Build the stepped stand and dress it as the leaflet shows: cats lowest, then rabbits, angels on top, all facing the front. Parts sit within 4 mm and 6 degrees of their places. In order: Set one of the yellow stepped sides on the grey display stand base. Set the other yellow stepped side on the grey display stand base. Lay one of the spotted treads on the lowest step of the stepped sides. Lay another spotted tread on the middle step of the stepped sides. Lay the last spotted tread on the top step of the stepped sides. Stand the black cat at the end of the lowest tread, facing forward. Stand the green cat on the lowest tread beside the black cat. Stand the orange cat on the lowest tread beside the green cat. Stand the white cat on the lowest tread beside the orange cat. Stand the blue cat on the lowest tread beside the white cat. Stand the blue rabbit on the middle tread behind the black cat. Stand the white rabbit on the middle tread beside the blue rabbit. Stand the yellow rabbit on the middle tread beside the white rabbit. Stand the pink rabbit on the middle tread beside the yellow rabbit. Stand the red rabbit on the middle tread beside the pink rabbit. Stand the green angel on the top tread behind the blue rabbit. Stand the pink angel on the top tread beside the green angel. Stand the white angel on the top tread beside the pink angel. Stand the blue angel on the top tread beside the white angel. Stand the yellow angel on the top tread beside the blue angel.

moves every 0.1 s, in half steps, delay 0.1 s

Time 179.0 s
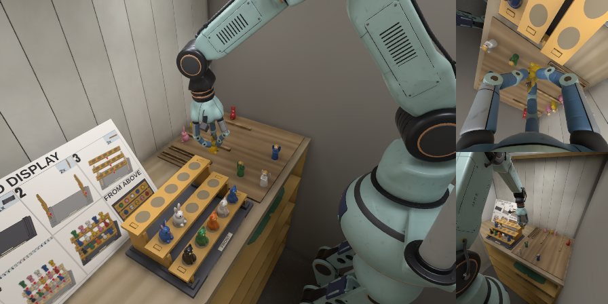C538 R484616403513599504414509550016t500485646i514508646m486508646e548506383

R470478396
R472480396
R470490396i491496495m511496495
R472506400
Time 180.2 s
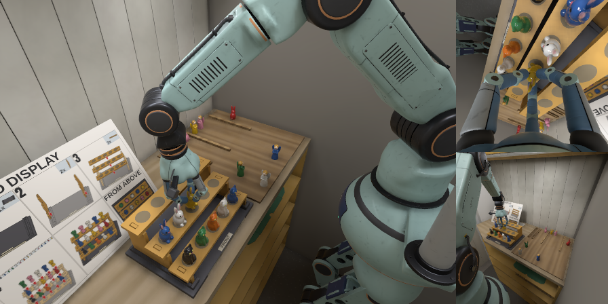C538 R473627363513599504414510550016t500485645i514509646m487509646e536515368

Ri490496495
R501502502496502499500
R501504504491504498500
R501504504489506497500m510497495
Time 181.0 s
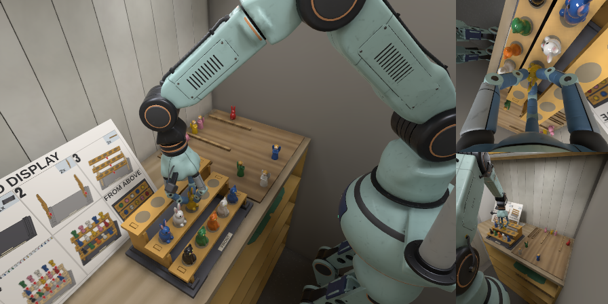C538 R473629363516599495416516552016t500485646i514508646m487509646e535517371

Rt500499500i501501500m499501500
R500502500t500497500i503502500m497502500
Rt500495500i504503500m496503500
hold
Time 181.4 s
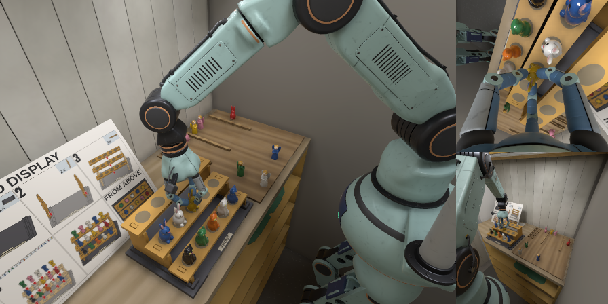C538 R473629363516598493417517552019t500483646i515509646m485509646e535517371

Rt500497500m497502500
Rt500498500i502501500
Rt500498500m498500500
Ri502500500
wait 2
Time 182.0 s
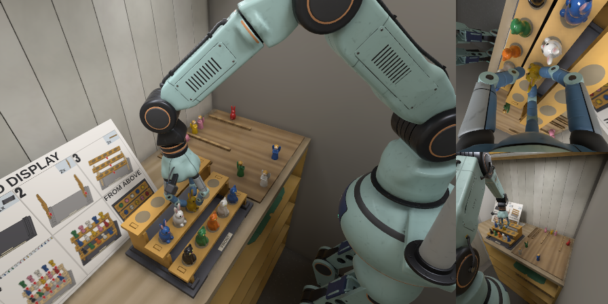C538 R473630363516598493417517552030t500477646i520511646m480512646e535517371

R497478503
R493452504
R487426507
R485416514502502501500
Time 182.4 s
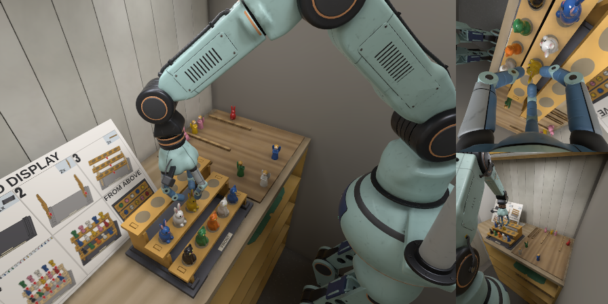C538 R472620364516598493416517552030t500477646i520511646m480512646e537514371

R483438544503508503500
R481472575505514505500i499500500
R481506594505516505500t500503499i495497498m505497498
R483522600506518507500t500499500i499500500m500500501
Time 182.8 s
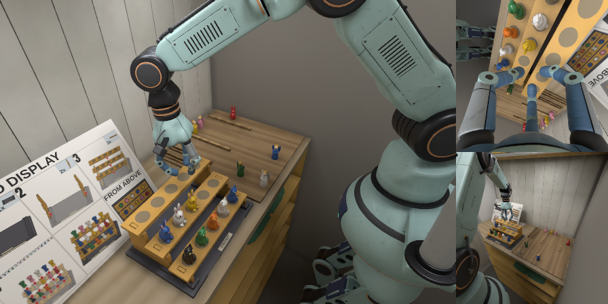C538 R468613379512599495421513560029t500478646i519511646m481511646e539513377

R485528599506518507500t500499501i501501501
R487526599506518507500m498501501
R485528599506518509500
R485528599506518509500
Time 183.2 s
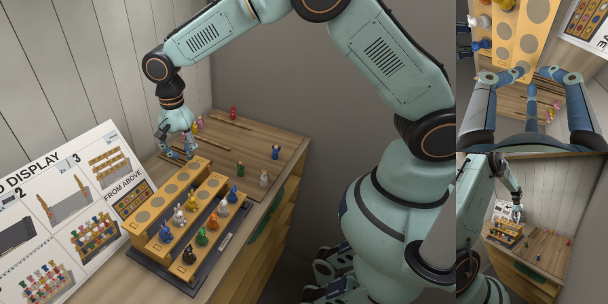C538 R465619401507600498430506571030t500477647i520512647m481511647e537517386

R484528597506518509500
R485528599506518509500
R485528599506518509500
R485528599504518509500
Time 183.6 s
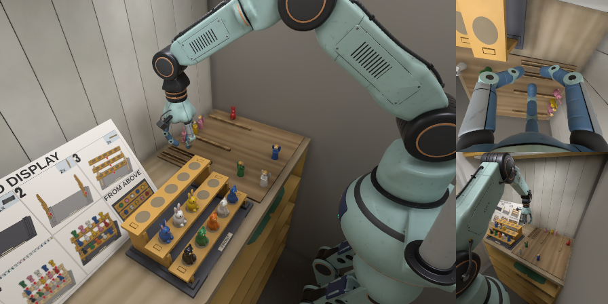C538 R461625422501600501440500580030t500477647i520512647m481511646e535523396

R485528599504518509500
R487528599504518509500
R485528599504518509500
R485528599504518509500
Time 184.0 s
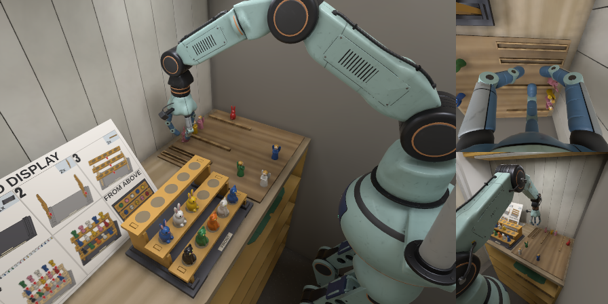C538 R458631444495600504452494587030t500477647i520512647m481511646e533533406

R484528597504518509500
R485526593504516509500
R489522575502514508500
R493514552502510506500
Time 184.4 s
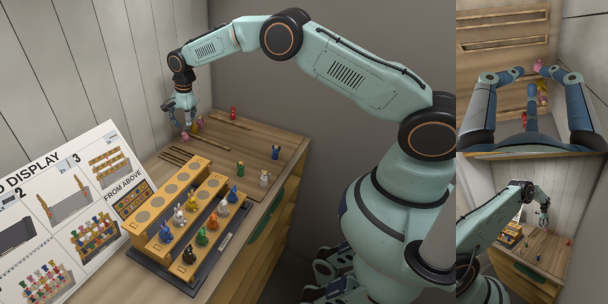C538 R455637464490599507463490592030t500477647i520512647m480511646e532546415

R495508528
hold
hold
hold
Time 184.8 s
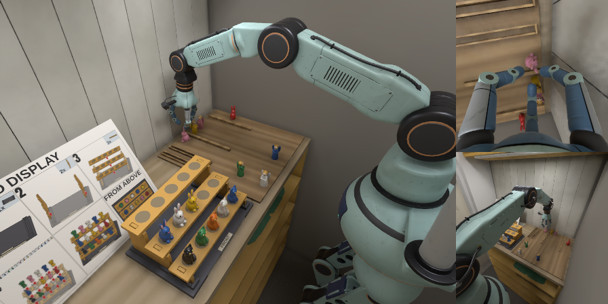C538 R455638467489599507465489593030t500477647i520512647m480511646e531549417

hold
R494514502
R491532504500502500500
R489548507
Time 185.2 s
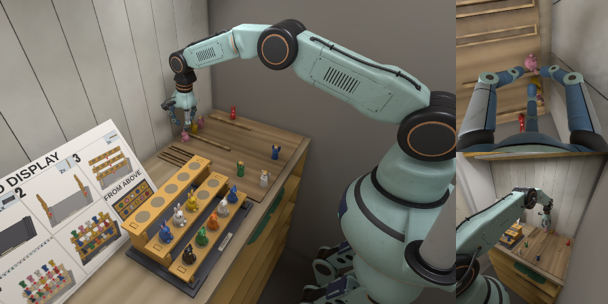C538 R454641468489599508466489593030t500477647i520512647m480511646e531552418

R489552507
R493544504
R496530501
R498514501
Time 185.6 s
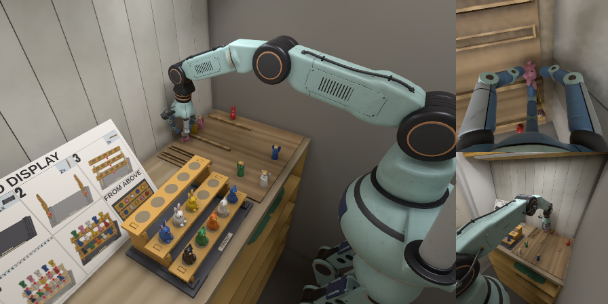C538 R452649469489599507466489593030t500477647i520512647m480511646e529560419

hold
hold
Rt500506500i495497500m504498500
hold
Rt500506500i495497500m504498500
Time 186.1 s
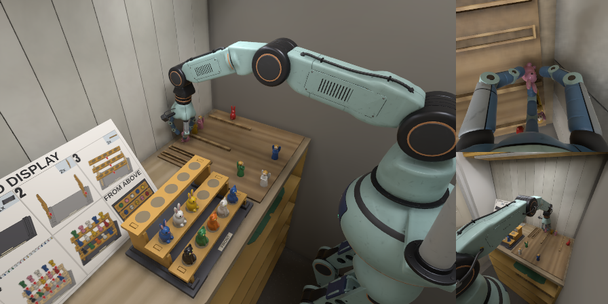C538 R452651469489599508466489593024t500481647i517510647m483510647e529561419

Rt500506500i495497500m504498500
Rt500501500i495497500m500499500
Rt500502499i498499499m501499499
R500502500t500506497i494496496m506496497
